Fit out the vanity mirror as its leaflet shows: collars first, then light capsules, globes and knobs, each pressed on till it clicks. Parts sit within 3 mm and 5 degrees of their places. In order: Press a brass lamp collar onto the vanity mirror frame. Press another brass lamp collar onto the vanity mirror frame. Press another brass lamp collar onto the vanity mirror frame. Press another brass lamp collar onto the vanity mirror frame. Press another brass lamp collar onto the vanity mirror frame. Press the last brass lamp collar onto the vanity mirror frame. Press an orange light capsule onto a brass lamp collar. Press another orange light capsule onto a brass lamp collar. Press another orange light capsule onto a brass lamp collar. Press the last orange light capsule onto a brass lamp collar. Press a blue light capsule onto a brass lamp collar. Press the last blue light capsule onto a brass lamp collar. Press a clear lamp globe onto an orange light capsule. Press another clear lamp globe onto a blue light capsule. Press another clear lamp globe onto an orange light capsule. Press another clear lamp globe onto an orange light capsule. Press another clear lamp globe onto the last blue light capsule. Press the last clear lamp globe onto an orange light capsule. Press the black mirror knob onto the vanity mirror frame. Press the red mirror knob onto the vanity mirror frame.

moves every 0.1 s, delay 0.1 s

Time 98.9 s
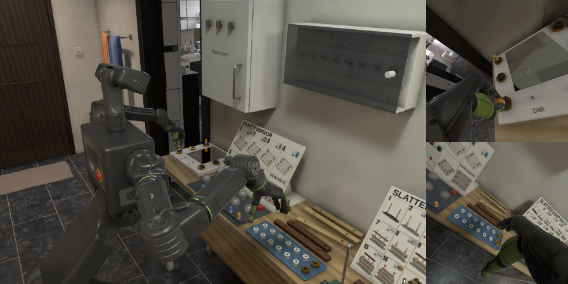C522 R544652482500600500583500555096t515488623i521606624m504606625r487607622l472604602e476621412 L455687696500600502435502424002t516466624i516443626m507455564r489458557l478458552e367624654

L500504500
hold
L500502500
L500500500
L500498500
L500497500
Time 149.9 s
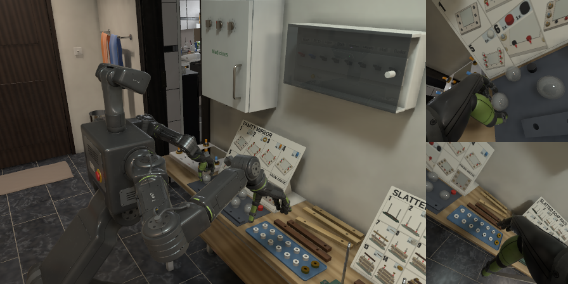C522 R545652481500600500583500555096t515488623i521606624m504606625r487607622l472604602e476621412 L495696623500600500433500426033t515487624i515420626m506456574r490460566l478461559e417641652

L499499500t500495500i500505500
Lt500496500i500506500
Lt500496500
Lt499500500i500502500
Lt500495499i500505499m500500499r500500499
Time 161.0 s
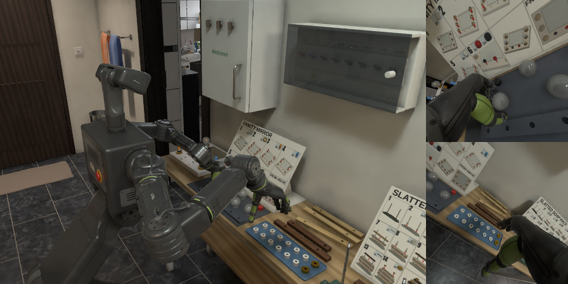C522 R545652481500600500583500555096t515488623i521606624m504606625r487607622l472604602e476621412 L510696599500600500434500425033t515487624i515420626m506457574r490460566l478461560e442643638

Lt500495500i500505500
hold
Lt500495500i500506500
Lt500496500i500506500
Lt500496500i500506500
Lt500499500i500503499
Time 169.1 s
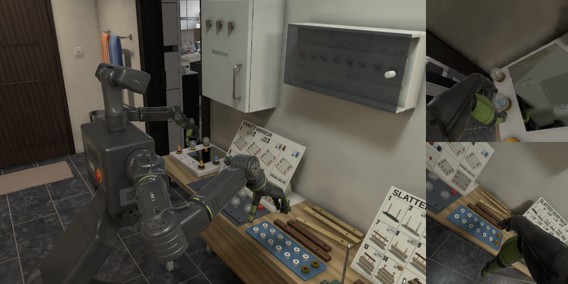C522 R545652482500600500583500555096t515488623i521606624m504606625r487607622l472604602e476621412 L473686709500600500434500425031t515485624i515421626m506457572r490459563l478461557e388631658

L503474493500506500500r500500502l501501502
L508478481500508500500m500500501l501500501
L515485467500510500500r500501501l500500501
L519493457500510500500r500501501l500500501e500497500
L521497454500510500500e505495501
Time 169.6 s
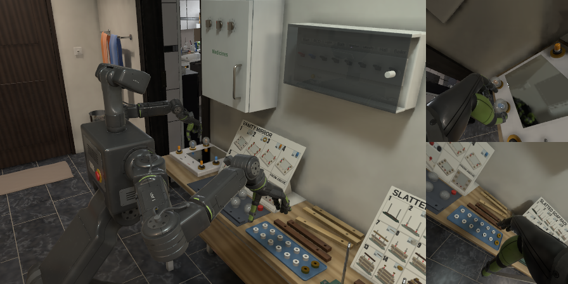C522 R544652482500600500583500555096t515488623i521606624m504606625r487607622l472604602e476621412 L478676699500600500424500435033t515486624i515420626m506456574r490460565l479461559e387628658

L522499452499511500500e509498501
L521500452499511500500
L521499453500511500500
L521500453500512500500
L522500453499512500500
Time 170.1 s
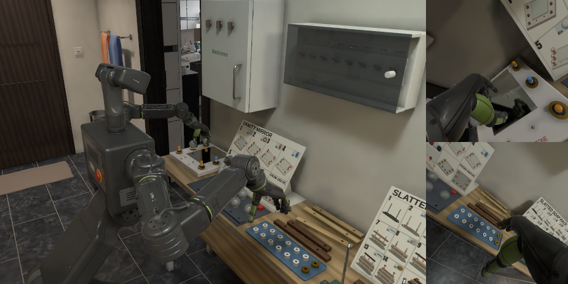C522 R545652482500600500583500555096t515488623i521606624m504606625r487607622l472604602e476621412 L490676673500600501412500452033t515486624i515420626m506456574r490460566l479461560e392629659

L522499452499511500500
L521499452499511500500e521499499
L520499453500511500500
L521499454500511500500
L521499454500511500500
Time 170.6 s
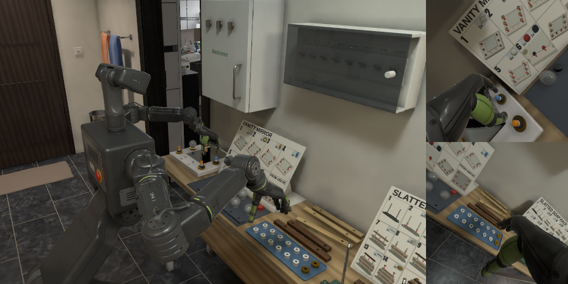C522 R545652481500600500583500555096t515488623i521606624m504606625r487607622l472604602e476621412 L502676648500600501404500471033t515486624i515420626m506456574r490460566l479461560e405630658

L521502453499511500500
L521505454499510500500
L518512460500509499500
L513521468500509499500e520509492
L508523480500507500500
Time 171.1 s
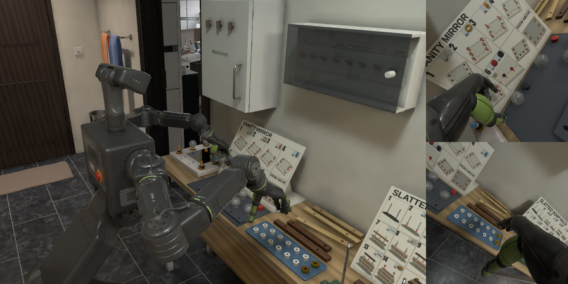C522 R545652481500600500583500555096t515488623i521606624m504606625r487607622l472604602e476621412 L513680624500600500400500490033t515486624i515420626m506456574r490460566l479461560e420634653

L503518492
L500512498
hold
hold
hold
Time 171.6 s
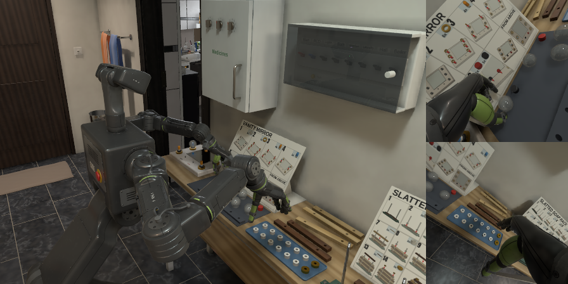C522 R545652481500600500583500555096t515488623i521606624m504606625r487607622l472604602e476621412 L515687620500600500400500494033t515486624i515420626m506456574r490460566l479461560e421636652

L499499500
L499501500
L499508501
L500515502
L500516502
L499513501
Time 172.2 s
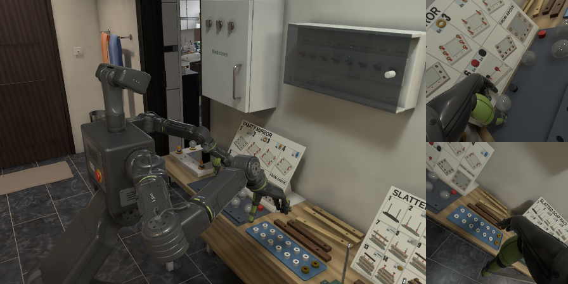C522 R545652481500600500583500555096t515488623i521606624m504606625r487607622l472604602e476621412 L515693620499600500400500494033t515486624i515420626m506456574r490460566l479461560e421639652

L499509500
L499506500
hold
hold
Lt500495500i500506500
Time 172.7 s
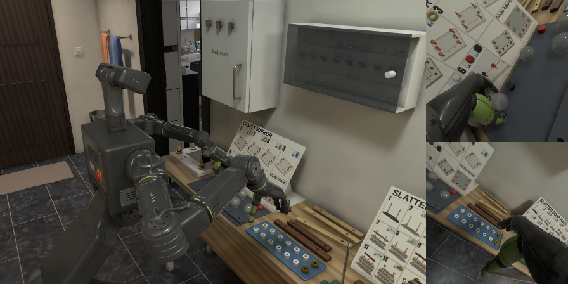C522 R545652481500600500583500555096t515488623i521606624m504606625r487607622l472604602e476621412 L515696620500600500400500494033t515486624i515420626m506456574r490460566l479461560e421641651

hold
Lt500495500i500506500
Lt500496500i500507500
Lt500496500i500508500
Lt500499500i500504499
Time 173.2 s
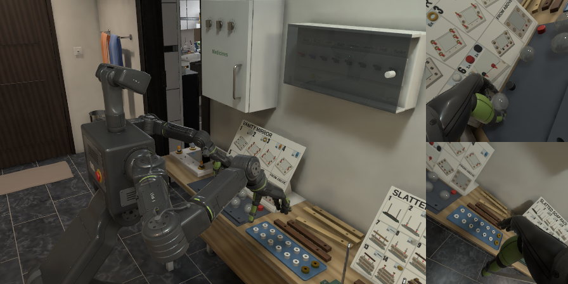C522 R545652481500600500583500555096t515488623i521606624m504606625r487607622l472604602e476621412 L515696620500600500400500494024t515482625i514428626m506456574r490460566l479461560e421641651

Lt500494499i501506498m500500499r500500499l500500499
Lt501489498i502510497m500500497r500500497l501500497
Lt501487498i502511498
Lm500500497r500500497l501499497
Li501512498m500500497r500500497l501500497
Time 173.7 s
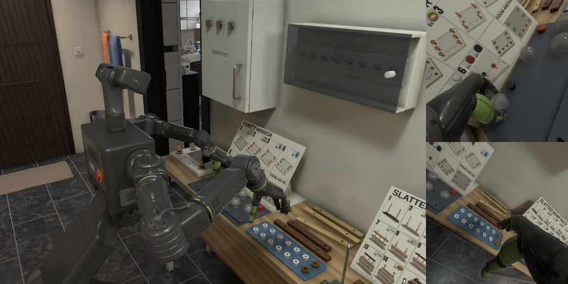C522 R545652481500600500583500555096t515488623i521606624m504606625r487607622l472604602e476621412 L515696620500600500400500494023t515481624i516429626m506456571r490460563l479461557e421641651

Lt501488498m500500497r500500497l500500498
Lm500500497r500500497l500500498
hold
Lm500500497r500499497l500499498
hold
L499499501m500500497l500499498
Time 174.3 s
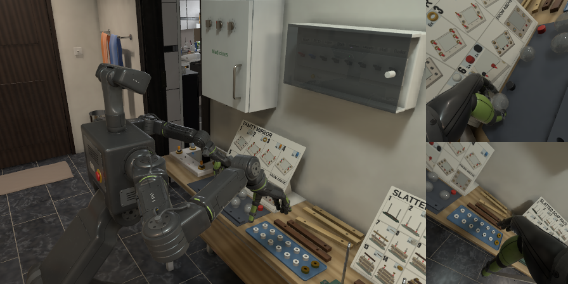C522 R545652481500600500583500555096t515488623i521606624m504606625r487607622l472604602e476621412 L515696620500600500400500494023t515481624i515429626m507456565r490460558l479460553e421641651

hold
Lm500499498r499499499l500499499
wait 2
L499496500t502488498r500498499
L499490500
L499481501
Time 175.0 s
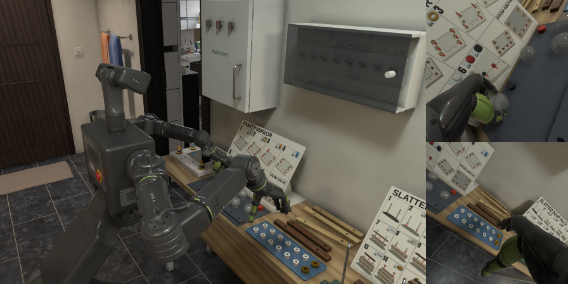C522 R545652481500600500583500555096t515488623i521606624m504606625r487607622l472604602e476621412 L515695620500600500400500494023t515481624i515429626m507455563r490458556l478458551e421640651

L498473502
L494466507
L489461513e486478509
L481466523
L474478532
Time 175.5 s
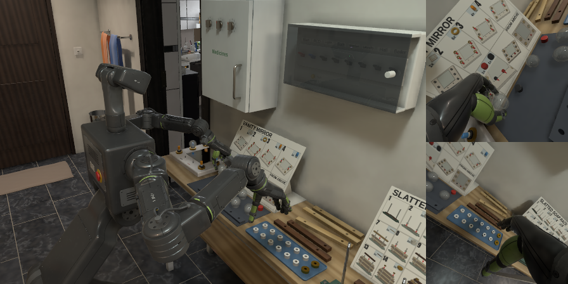C522 R545652481500600500583500555096t515488623i521606624m504606625r487607622l472604602e476621412 L512678624500600500400500494023t516481625i515429626m507455563r490457556l478458551e415631655

L469489538
L467495541
L467499541
L467499542
L467500542
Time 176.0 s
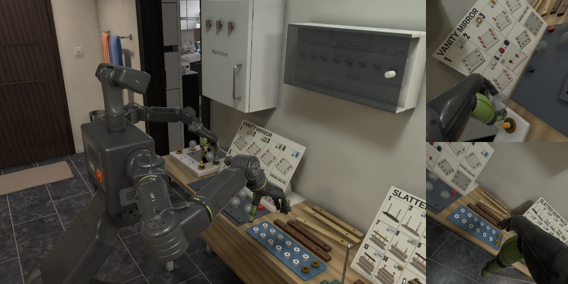C522 R545652482500600500583500555096t515488623i521606624m504606625r487607622l472604602e476621412 L495674645500600500400500494023t516481625i515429626m507455563r490457556l478458551e394629658

L467500542e464495499
L468499541e469493498
L468499541
L467499541
L467499542
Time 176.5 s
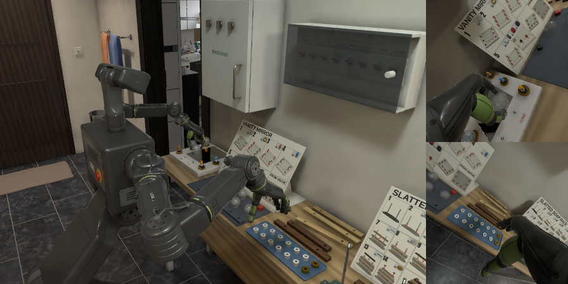C522 R544652481500600500583500555096t515488623i521606624m504606625r487607622l472604602e476621412 L477674668500600500400500494023t516481625i515429626m507455563r490457556l478458551e377627657

L467500542
L468501541
L470501539
L472503535
L479505526
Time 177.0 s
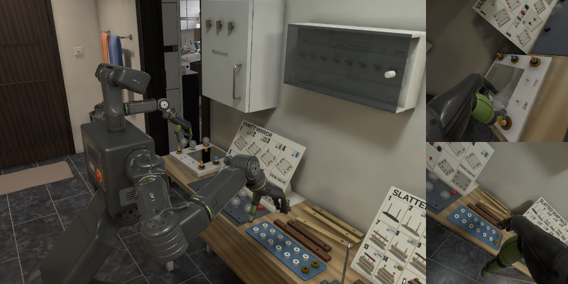C522 R544652482500600500583500555096t515488623i521606624m504606625r487607622l472604602e476621412 L460675690500600500400500494023t516481625i515429626m507455563r490457556l478458551e370627655

L487508517
L494507508
Lt500488498
hold
L500499500
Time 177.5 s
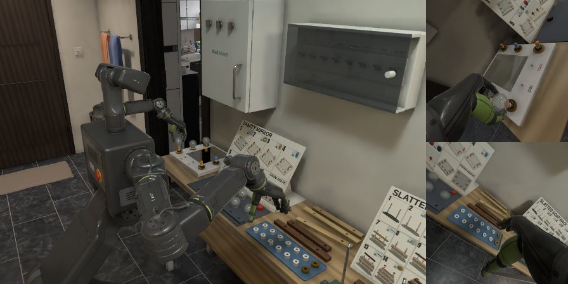C522 R544652482500600500583500555096t515488623i521606624m504606625r487607622l472604602e476621412 L455678696500600500400500495023t515481624i515429626m507455563r490457556l478458551e369627655

hold
L500504500
L500511499
L500515499
L500513500
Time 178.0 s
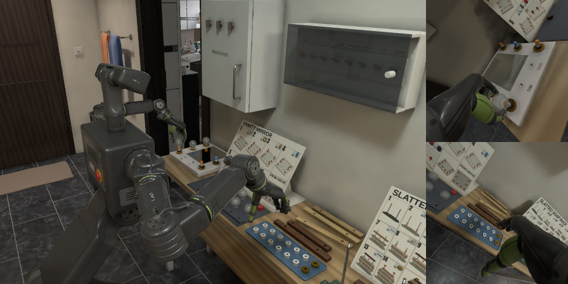C522 R544652482500600500583500555096t515488623i521606624m504606625r487607622l472604602e476621412 L455681696500600500400500495023t515481624i515429626m507455563r490457556l478458551e369628655

L500510500
L500507500
L500505500
L500504499
L500504499
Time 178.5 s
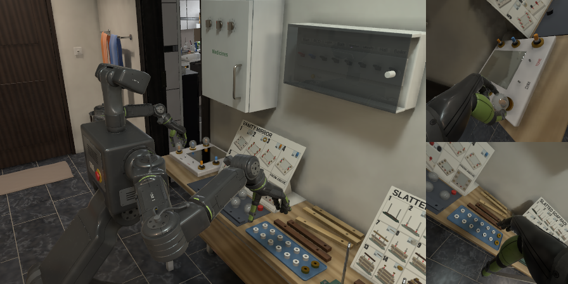C522 R544652482500600500583500555096t515488623i521606624m504606625r487607622l472604602e476621412 L455686696500600500400500494023t515481624i515429626m507455563r490457556l478458551e370629655

L500505500
L500504500
L500503500
L500503500
hold
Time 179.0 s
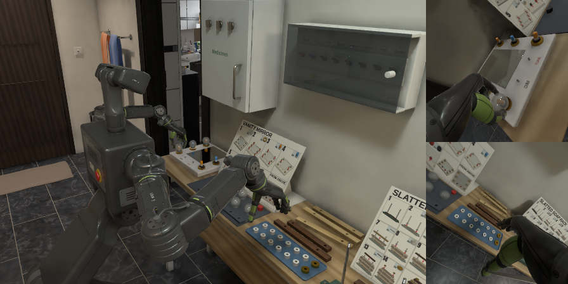C522 R544652481500600500583500555096t515488623i521606624m504606625r487607622l472604602e476621412 L455687696500600500400500494023t515481624i515429626m507455563r490457556l478458551e370630655

L499500500
L499497500
L500496500e499495500
hold
hold
Lt501489498i501511498
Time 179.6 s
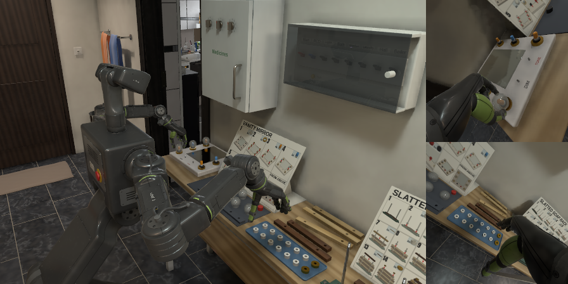C522 R544652482500600500583500555096t515488623i521606624m504606625r487607622l472604602e476621412 L455687696500600500400500495023t515480624i515429626m507455563r490457556l478458551e370629655

L500498500t501495499i501506499
L500500500t500501500i500499500
Lt500502500i500498500
Lt500504500i500496500
Lt500506500i500492500m500501503r500502502l500501501
Lt500504500i500494500m500501506r500501504l501503503
Lt500501500m500500506r500503505l501502505
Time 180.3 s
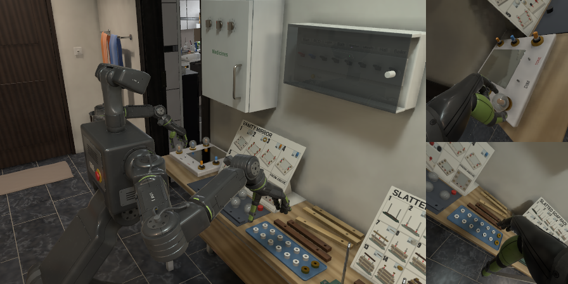C522 R544652482500600500583500555096t515488623i521606624m504606625r487607622l472604602e476621412 L455687696500600500400500494033t515487625i515421626m507456566r490459558l478460552e370629655

Lt500499500i500500499m500500506r500501506l500501503
L500500499m500500505l500500502
Lt500499500m500501504r500499503l500500502
L500500499r500500502
Lr500500502l501500502
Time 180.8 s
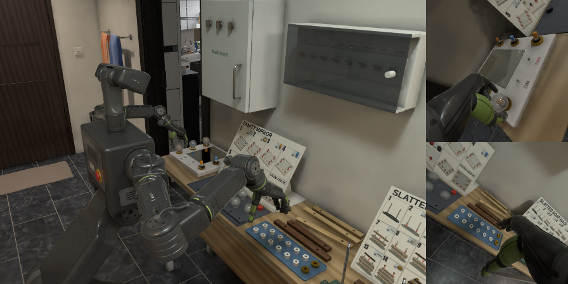C522 R544652482500600500583500555096t515488623i521606624m504606625r487607622l472604602e476621412 L455687696500600500400500495031t515486624i515421625m507457574r490460565l478461557e370629655

hold
Lr500500501l500500502
L500495500
L500487500m500500501l500500501
L502480498t500501500i500499501
L505475495500499500500
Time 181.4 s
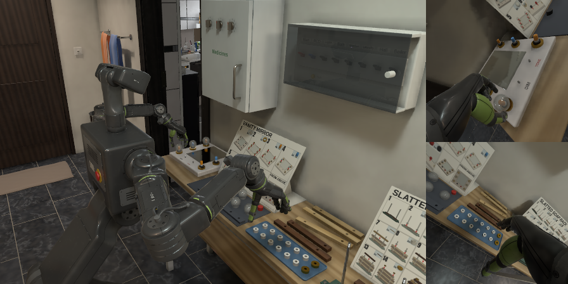C522 R544652482500600500583500555096t515488623i521606624m504606625r487607622l472604602e476621412 L455683695500600500400500495032t515486624i515420625m507457574r490460566l478461559e369628655

L511476485500498500500i500499500
L521483471
L528492461500499500500
L531497458500498500500
L531499457
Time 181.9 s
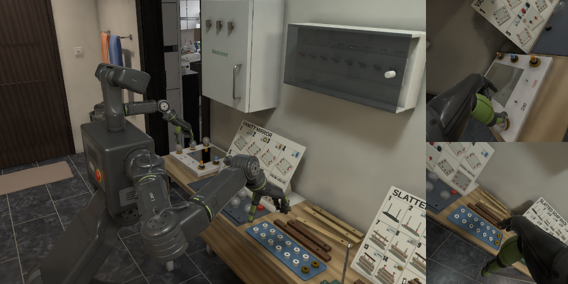C522 R544652482500600500583500555096t515488623i521606624m504606625r487607622l472604602e476621412 L467676680500600500400500491033t515486624i515420625m507457575r490460566l479461559e372627656

L531499458499498500500e517501504
L531500458e523500505
L531500458500498500500e526500505
L531500457500498500500
L531498457500498499500
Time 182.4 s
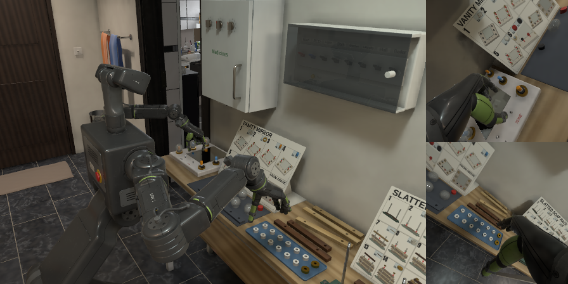C522 R544652482500600500583500555096t515488623i521606624m504606625r487607622l472604602e477622412 L484676657499600500401499488033t515486624i515420625m507457575r490460566l479461559e384628658

L531499458500498499500
L530500459500498500500
L530500457500498500500
L531499457500498500500
L531499458500498500500
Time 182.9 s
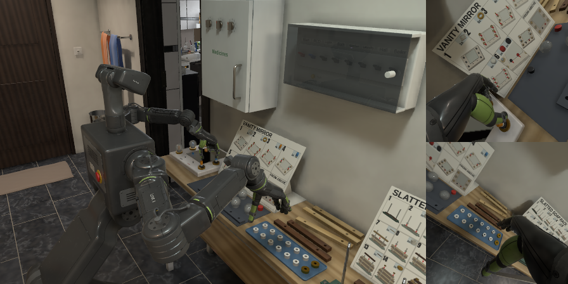C522 R545652481500600500583500555096t515488623i521606624m504606625r487607622l472604602e477622412 L501676634500600500401500484033t515486624i515420625m507457575r490460566l479461559e405631657

L531499458e545500489
L530499458500498500500
L530499458500498499500
L530501458500498499500
L530500458500498500500
